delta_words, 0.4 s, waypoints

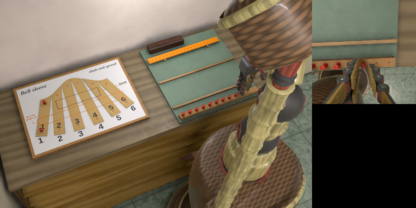R 396 1221 935, 0 100 0, 91 0 40, 19. Base. Camera 1291, 2 82 57, 100 -3 0

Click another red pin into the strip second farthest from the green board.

R down 20 tipaway 0 B500500500
